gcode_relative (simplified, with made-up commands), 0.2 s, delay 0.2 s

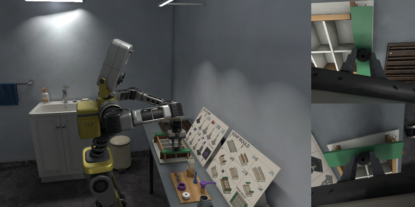R 462 -5 897, 0 0 -100, -99 12 0, 30. L 499 271 897, 0 0 -100, 39 92 0, 29. Base. Camera -83 -1272 1620, 29 91 -29, 95 -30 0

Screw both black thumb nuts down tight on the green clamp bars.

T1 G91 G1 X0.3 Y-0.7 Z-0.2 A0.1 B-0.1 C1.2 S39.1
T2 G91 G1 X0.0 Y-0.5 Z0.0 A0.0 B0.0 C1.2 S43.7
